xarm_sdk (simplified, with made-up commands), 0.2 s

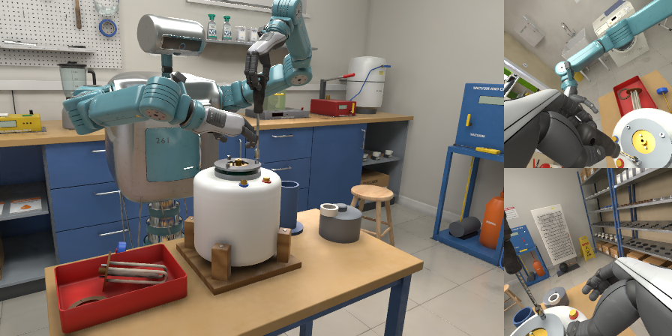R 596 -4 1091, -58 58 -57, 71 71 0, 46, tips 15 16 124, 21 77 126, 4 77 125. L 505 114 1215, -1 1 -100, -39 92 2, 22, tips 15 -27 124, 22 -66 125, 4 -63 124. Base. Camera 1330 -410 1243, -82 51 -26, 52 85 3
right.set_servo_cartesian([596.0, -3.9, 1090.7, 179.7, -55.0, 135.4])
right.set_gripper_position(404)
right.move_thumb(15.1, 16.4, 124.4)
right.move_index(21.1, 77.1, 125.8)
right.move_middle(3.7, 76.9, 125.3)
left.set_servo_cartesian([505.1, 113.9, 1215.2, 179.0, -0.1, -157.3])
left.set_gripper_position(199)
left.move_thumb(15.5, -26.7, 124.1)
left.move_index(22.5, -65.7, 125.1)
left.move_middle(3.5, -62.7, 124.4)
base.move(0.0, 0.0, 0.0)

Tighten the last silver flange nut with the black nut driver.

right.set_gripper_position(407)
right.move_thumb(15.2, 15.9, 124.3)
left.set_servo_cartesian([505.1, 113.9, 1211.4, 179.0, -0.1, -157.3])
left.set_gripper_position(69)
left.move_thumb(19.1, -57.5, 112.2)
left.move_index(19.8, -43.7, 116.2)
left.move_middle(4.9, -53.3, 120.9)
